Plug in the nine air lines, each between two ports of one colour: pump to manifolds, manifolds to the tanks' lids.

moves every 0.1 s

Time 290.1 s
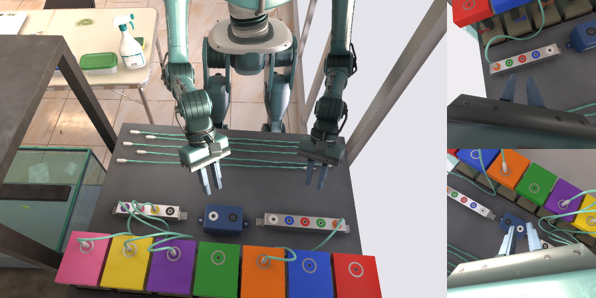C558 R489675332514585449422478442022e464667421 L559696344492581442419528552022e592676442

R458509533510491512500 L491506513509512487500
R456512530510491512500 L493505513509512487500
R455516528510492511500 L494506513509511488500
R455517526509493511500e473503515 L495507513509511488500
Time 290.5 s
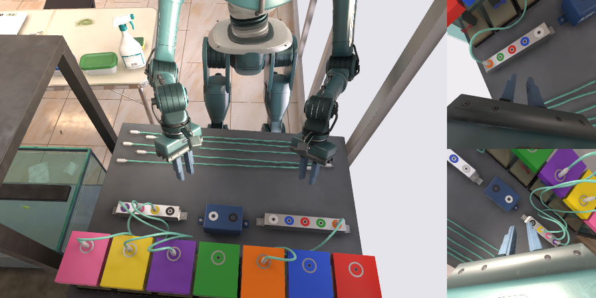C558 R473679343506592461432475431022e451668425 L556698349497588453433533566022e593673437

R456518525508493511500 L497507513508511487500
R457518525508492510500 L498507514508511487500
R456518525509492510500 L499508514509511487500
R456519525509493510500 L500508513509511487500
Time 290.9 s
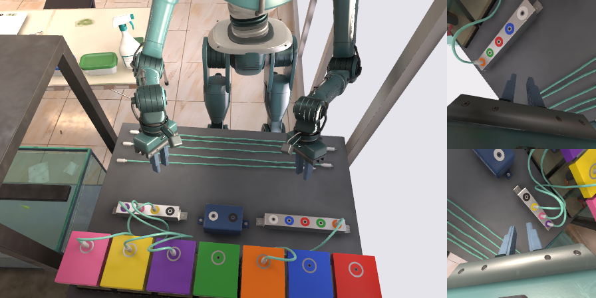C558 R452687354494596473446474420022e439669433 L555702355509593465454535582022e593672433

R456519525509493511500 L501508513509511487500
R457519526509492511500 L503509514509511487500
R462519524509492512500 L504509514509511487500
R468519522509492512500 L505510513509511487500
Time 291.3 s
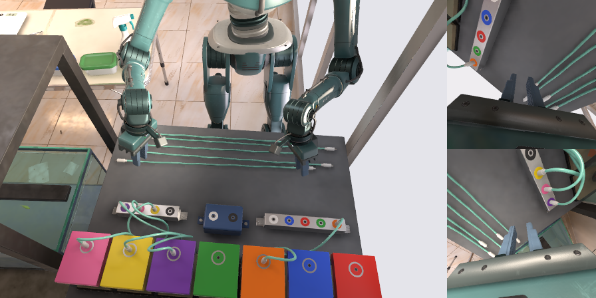C558 R436694363483597483458477412022e428666441 L556705360520594474472531591022e593670430

R473520520510492512500 L505510513509511487500
R477520519510491512500 L505509513509512487500
R481519518510491512500 L505509513508512487500
R483519517510491512500 L505509513508511487500
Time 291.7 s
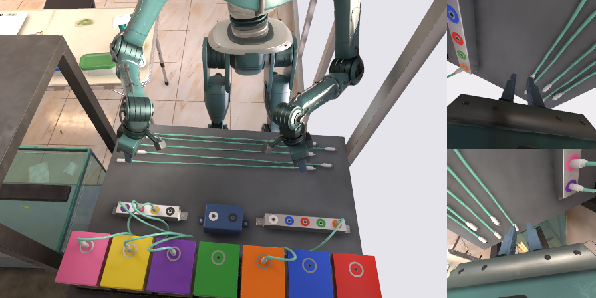C558 R425703372465594494475485404022e421664446 L559709366536591482496521598022e593669428

R485519515510492512500 L505509513509511487500
R487519514509492512500 L505508512509511488500
R488519514509491512500 L505510511509511488500
R489519513509492511500 L504511510508510488500
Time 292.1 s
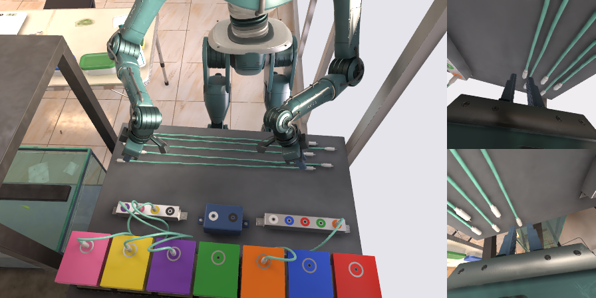C558 R419711378449586501490495401022e419663447 L561713371550586487514507599022e592668427

R492517509507494509500 L502511507506508490500
R496513505504496506500 L502508504504506493500
R499507502502498503500 L502505502
R499504501501499501500 L501502501501501499500
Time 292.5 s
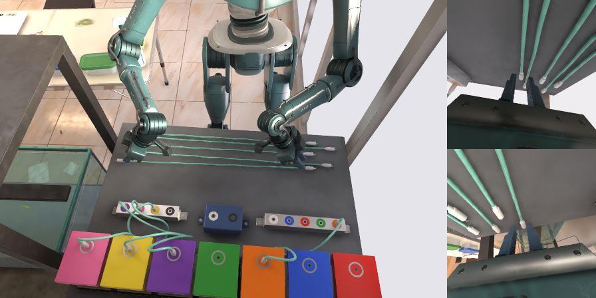C558 R417716380443582503495500400022e419663447 L561716373556582487522501598022e591668426

L500501500
hold
L500500500500500500500
L500500500
hold
Le494505507
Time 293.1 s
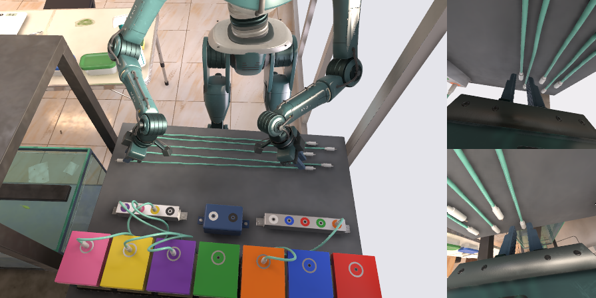C558 R417716380443582503495500400022e419663447 L561716373556582488522500598022e591668426

Le489510514
Le486512517
Le486510515
hold
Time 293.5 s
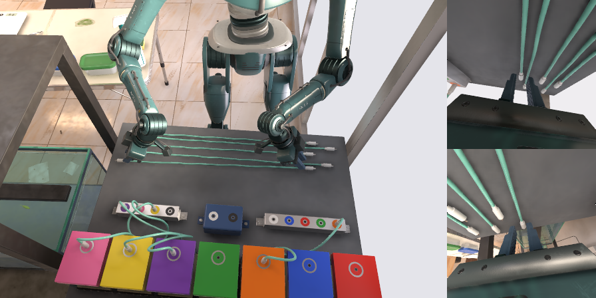C558 R417716380443582503495500400022e419663447 L561716373556582488522500598022e585672432

hold
hold
R491504500500501500500 L509504497
R483508499 L516507494500501499500
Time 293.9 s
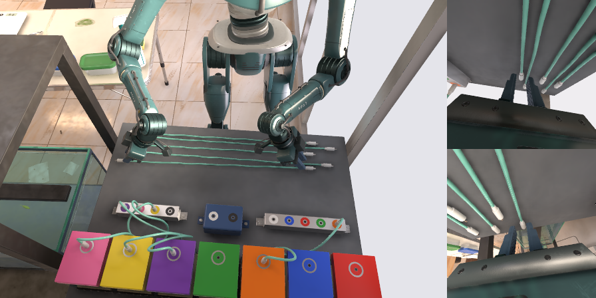C558 R416717380443582503495500400022e419663447 L562717372556582487522500598022e586672432

R484510498 L515509495
R491510496 L508508497
R497510497 L502505495
R499509498 L499502493
